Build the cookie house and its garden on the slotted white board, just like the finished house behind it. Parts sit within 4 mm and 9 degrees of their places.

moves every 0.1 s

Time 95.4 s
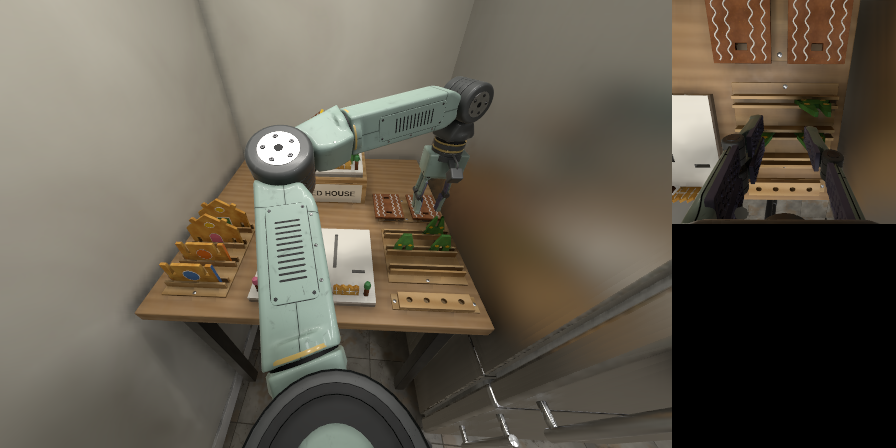C543 R565585367500600499600500496044e485537328 E500543

R534508510
R521512507
R509511504
R503507502
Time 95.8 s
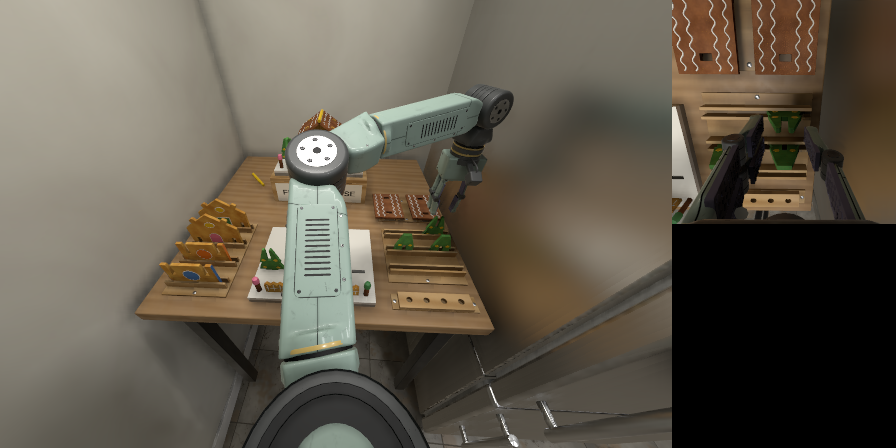C543 R575588370500600500600500496044e495540331 E500543

hold
hold
hold
R500508500
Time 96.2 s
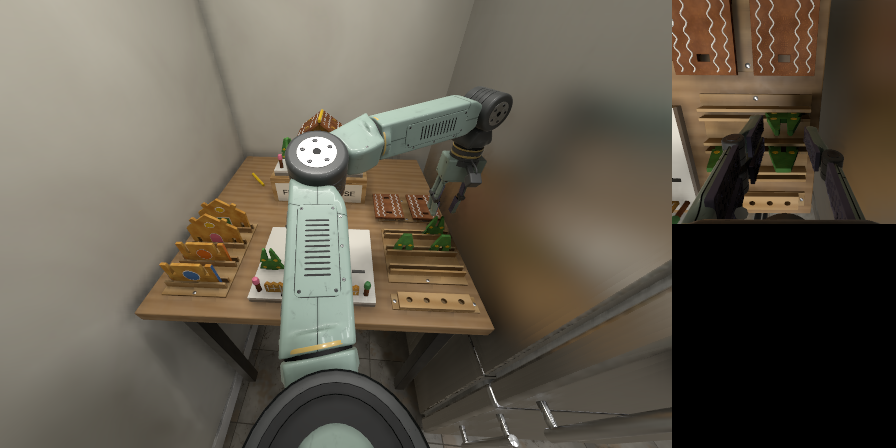C543 R575589370500600500600500496044e495540331 E500543

R500516500
R499517500
R499512500e498501500
R500506500
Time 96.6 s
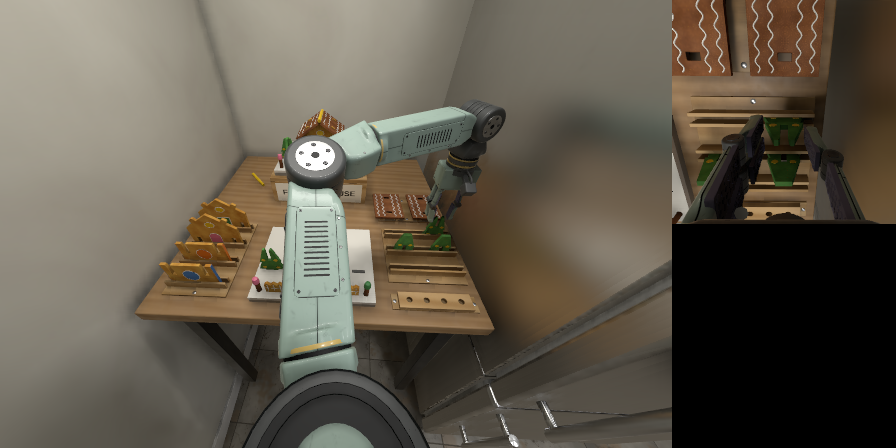C543 R575595370500600500600500496044e494542331 E500543

hold
hold
R500500500500500500477
hold
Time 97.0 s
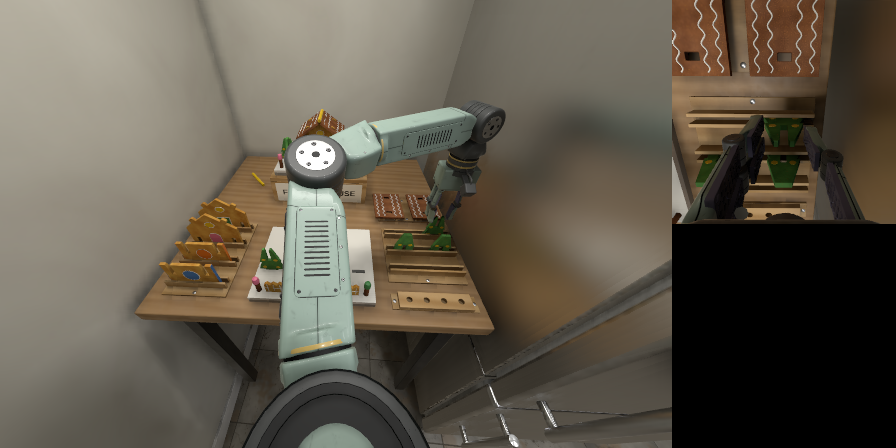C543 R575595370500600500600500496043e494542331 E500543

hold
hold
hold
hold
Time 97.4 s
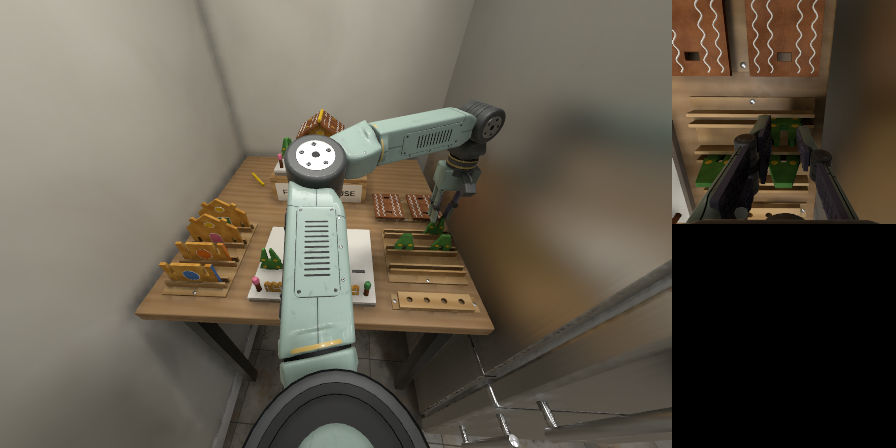C543 R575595370500600500600500496027e494542331 E500543

R500494500
R500482500
R490476499
R473479499
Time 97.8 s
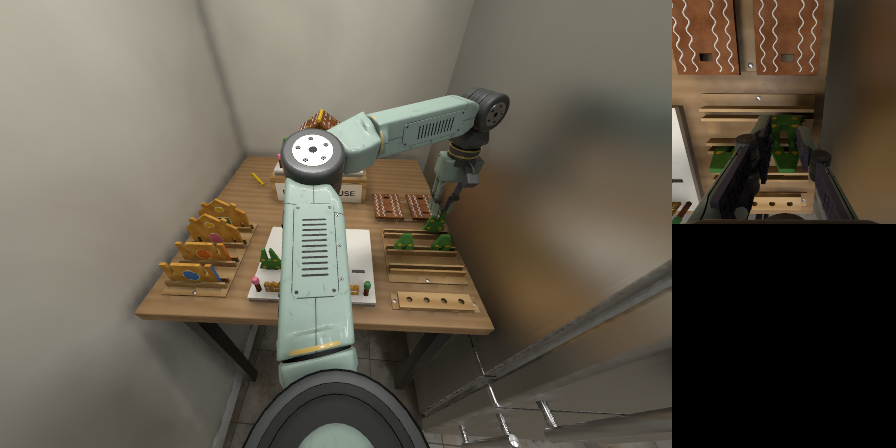C542 R573588370500600500600500496026e493539330 E500543

R457488499
R447494499
R444498498
R442499497
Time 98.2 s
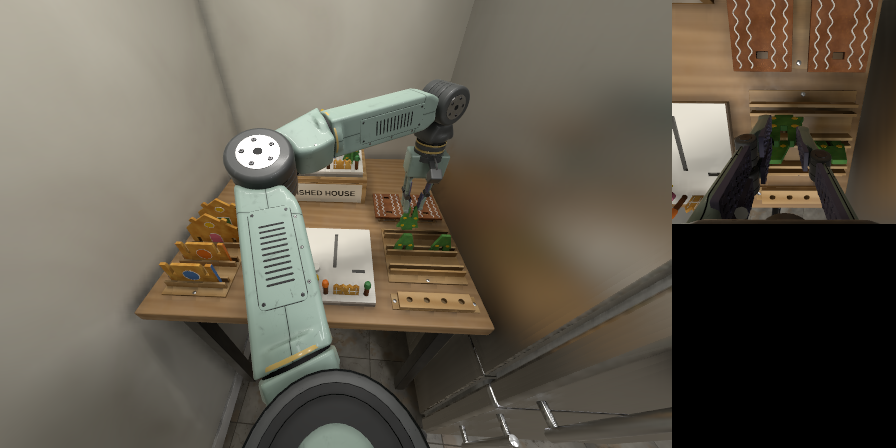C543 R554586369501600501600500496026e475537325 E500543

R443499494
R444500489
R448499480
R454499470e457496468
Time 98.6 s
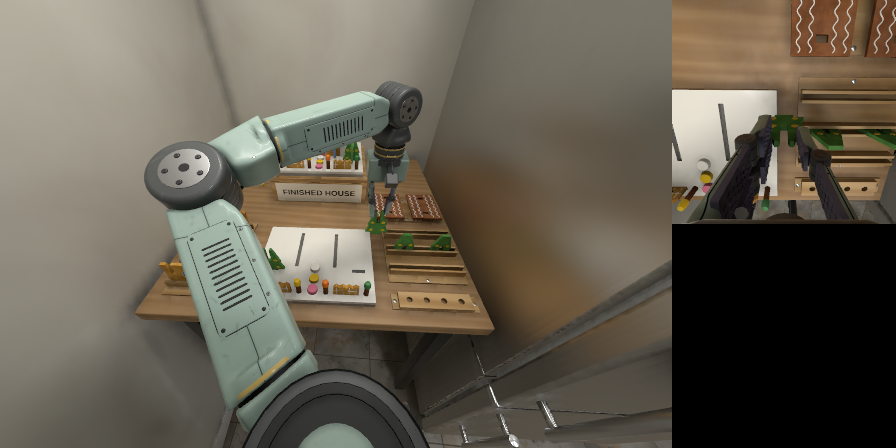C543 R528586363501600501600499496026e455538315 E500543

R464499460
R475500452
R484502451
R490505455
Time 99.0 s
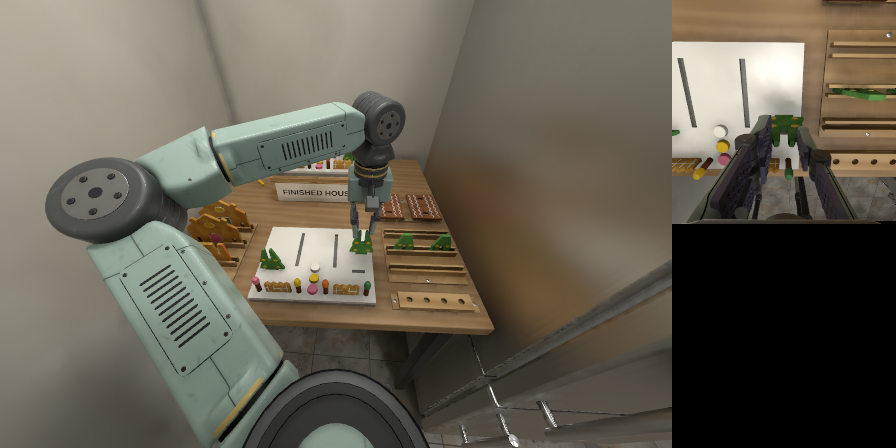C543 R519586346500600501600500496026e440536302 E500543

R493508465
R496512478
R499512489
hold
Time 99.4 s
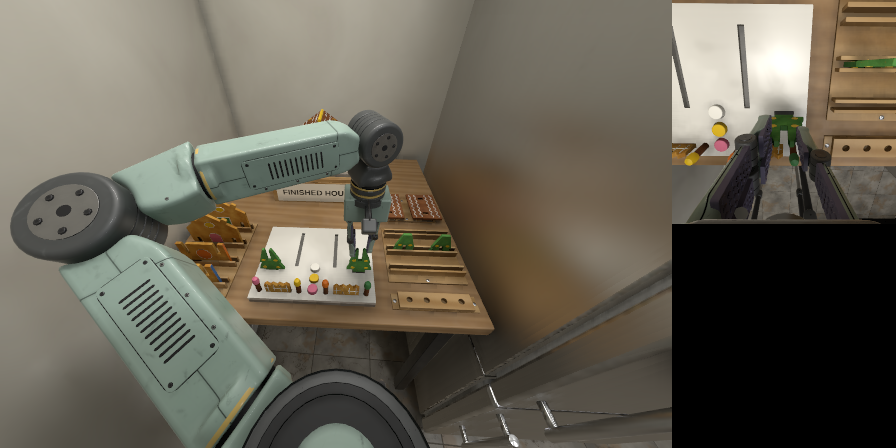C543 R517590335500600500600500496026e435538297 E500543

hold
hold
R500502502
R500503503
R500505503
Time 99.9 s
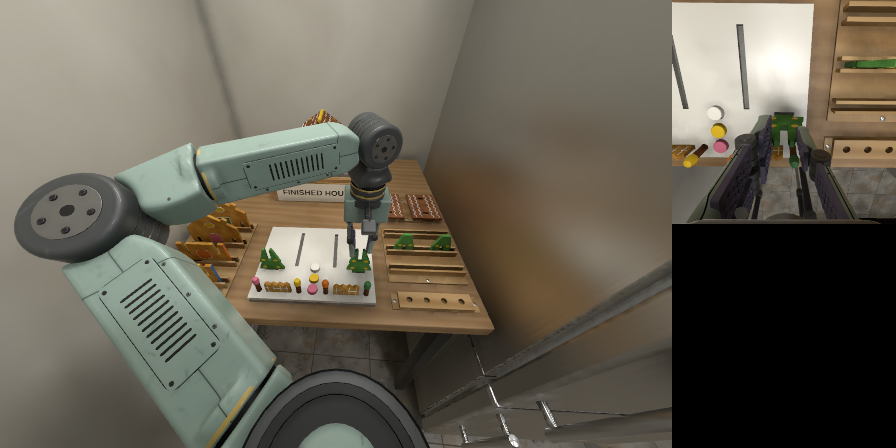C543 R517591336500600500600500496026e436539297 E500543

R500506501
R500506500
R500506500
Re500499499
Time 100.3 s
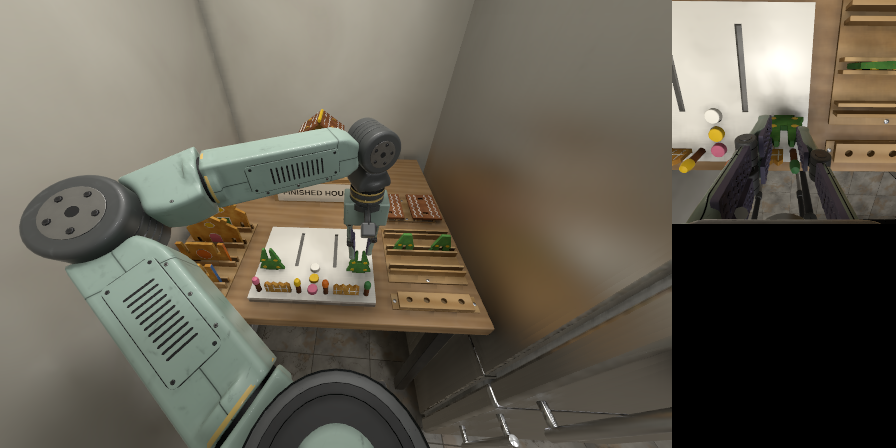C543 R517593336500600500600500496026e435540298 E500543

hold
hold
R500500500
R500500500500500500515
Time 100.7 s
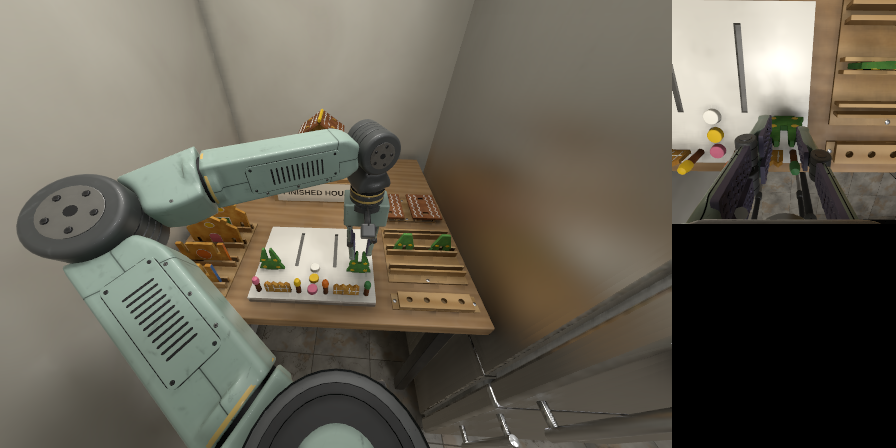C543 R517594336500600500600500496026e435539297 E500543

hold
hold
hold
hold
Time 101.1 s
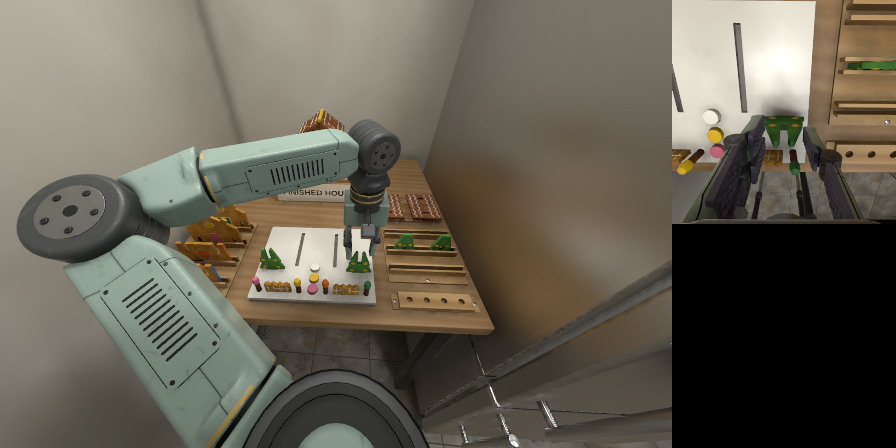C543 R517594336500600500600500496041e435539297 E500543

hold
R501498501
R503488502
R509478505500500500503
R525480514e522501527
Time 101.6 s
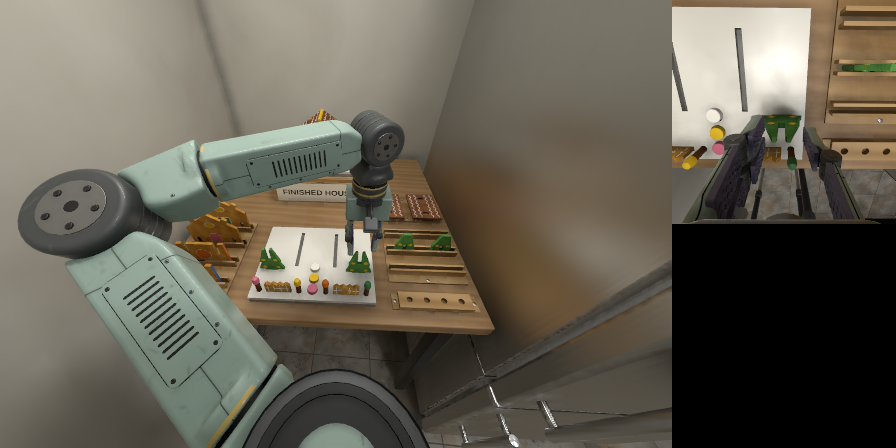C543 R518589337500600500600500496042e437537298 E500543

R541489523e535505541
R550498528
R550500528
R546502525
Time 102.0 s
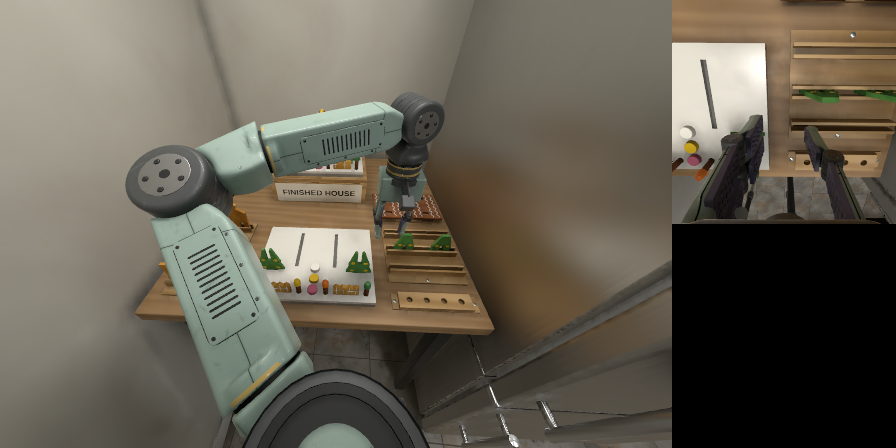C543 R537586348500600499600500496045e454538315 E500543

R540507522
R528512516
R516513510
R506509504
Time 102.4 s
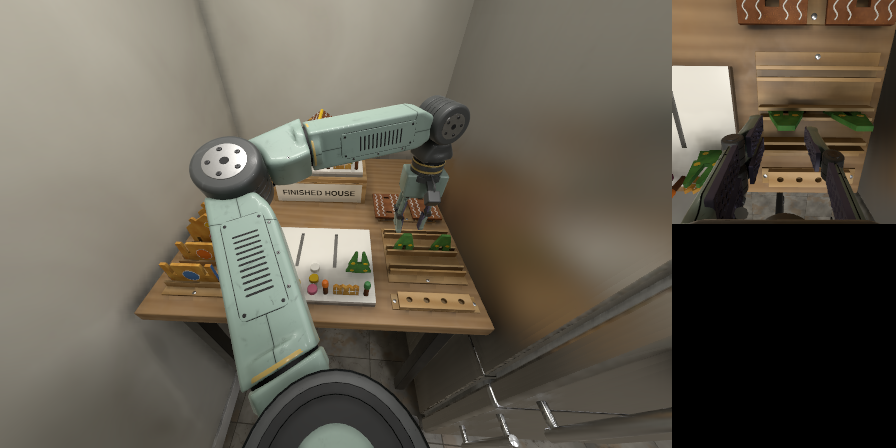C543 R549590354500600499600500496045e466539322 E500543

hold
hold
hold
R500508500
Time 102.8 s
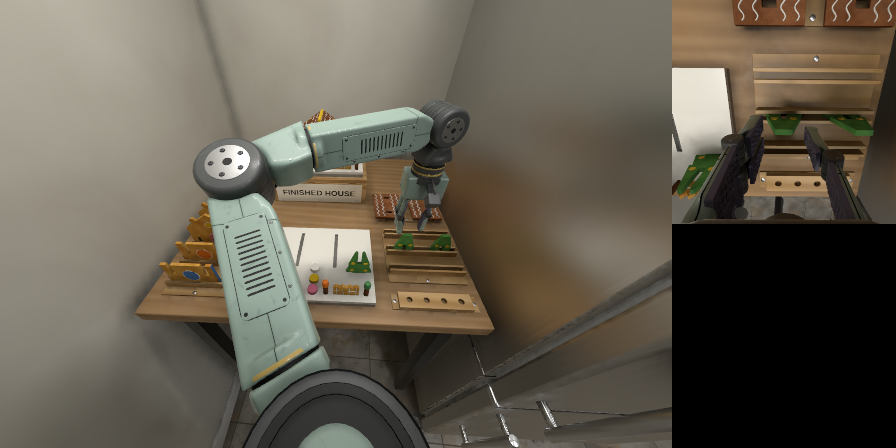C543 R550591355500600500600500496045e466540322 E500543

R500516500
R500518500
R499513500500500500476
R500506500
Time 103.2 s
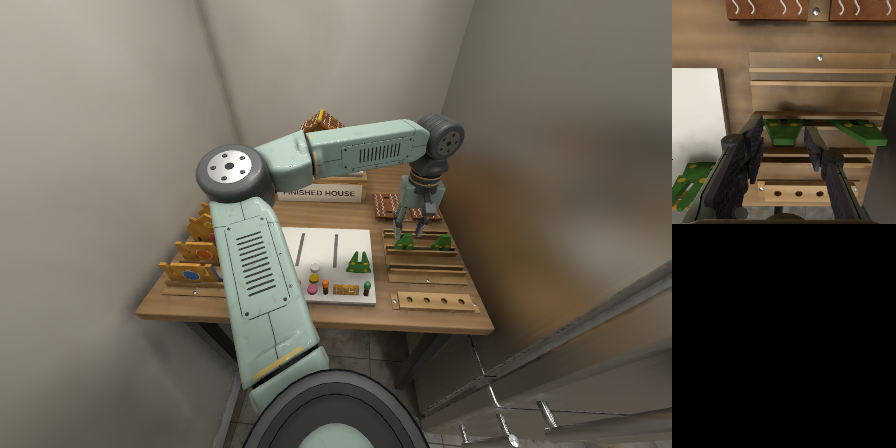C543 R550597355500600500600500496045e465542323 E500543

hold
hold
hold
hold
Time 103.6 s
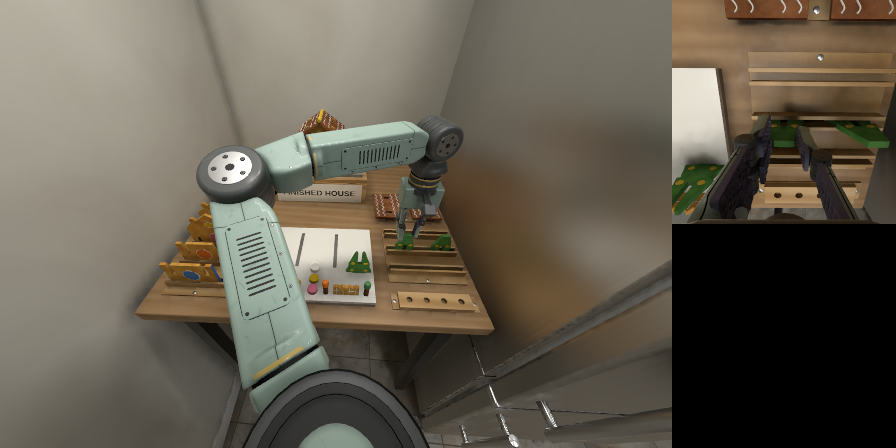C543 R550598355500600500600500496027e465543323 E500543

R500498500
R499487500
R497476499500499500500
R484474497500494500500
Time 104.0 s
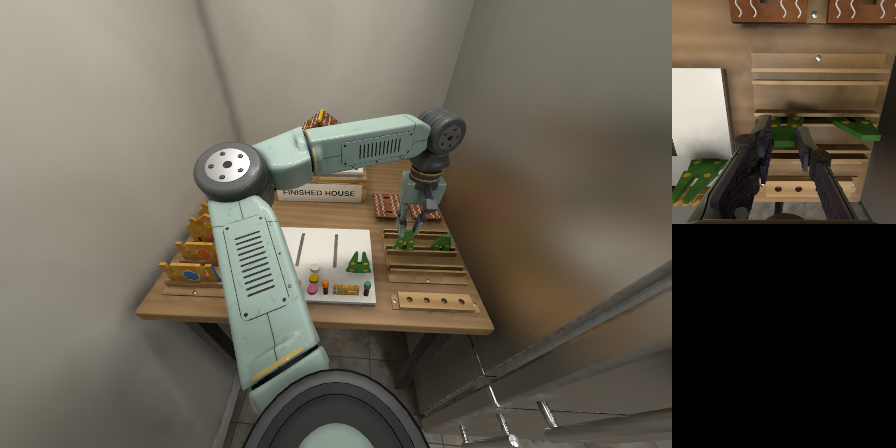C543 R549593355500600500600500496026e465540322 E500543

R469478494500486500500
R455483492500478500500e464495476
R447486490500473500500e459502473
R443487489499470500500e457501467
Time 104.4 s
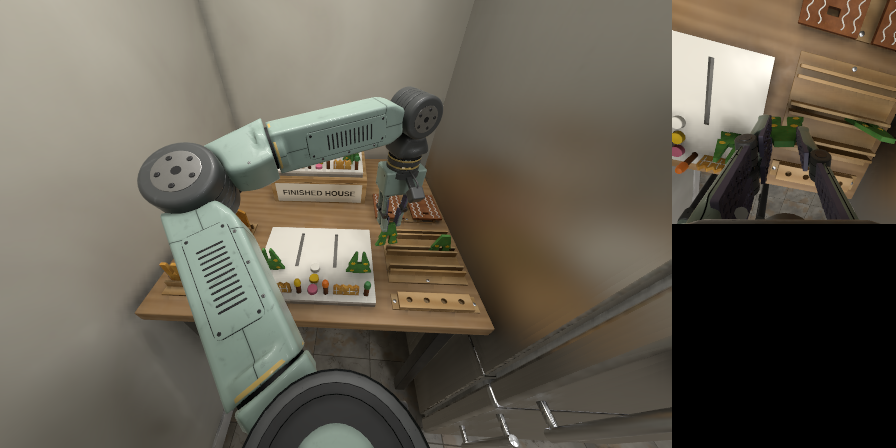C543 R533585352501600501597499524026e451538313 E500543

R442487489499470500500
R441487488499471501500
R441488488499471501500
R441488489499470501500
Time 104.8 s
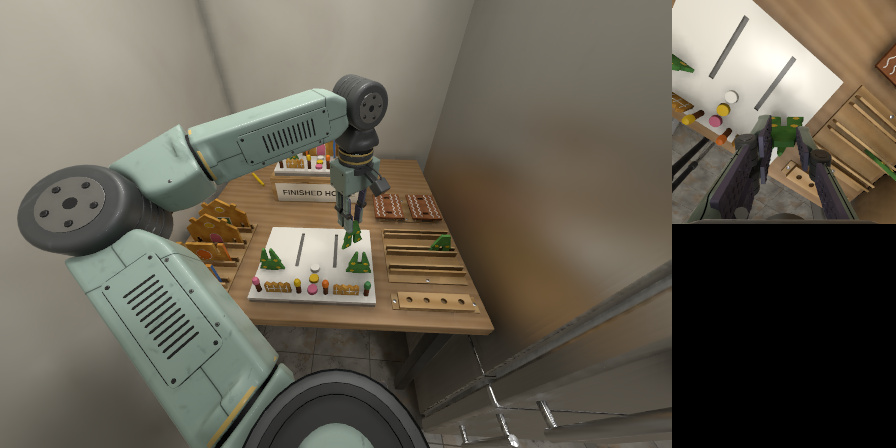C543 R508580347501600500578499562026e436536296 E500543

R442487489500471500500
R442487489500471500500
R441487488499471501500e483492452
R443488489499471501500
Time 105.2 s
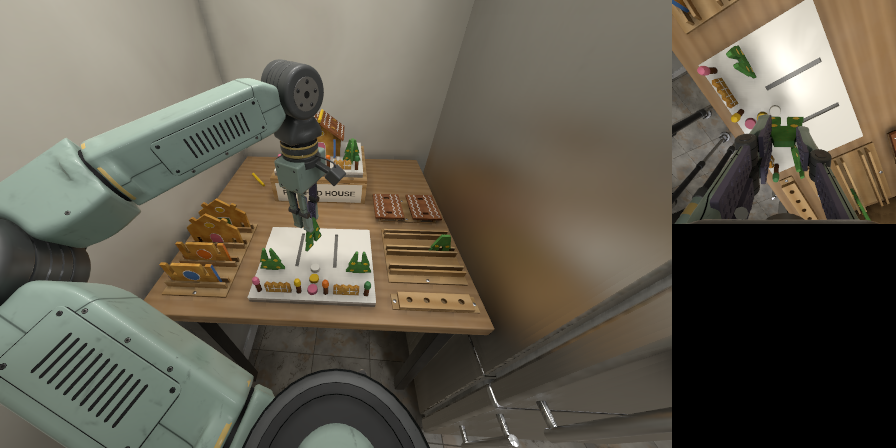C542 R484574342501600500546499589026e426534276 E500543

R444489489500471501500e488500461
R452492491500473500500e490505470
R462498493499477500500
R474505496499486501500
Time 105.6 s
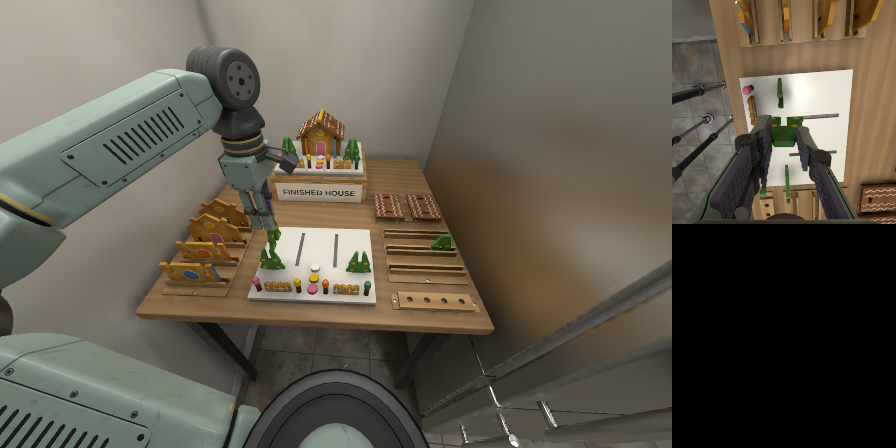C543 R464571338501600500508500600026e422535262 E500543

R483510497
R491509499
hold
hold
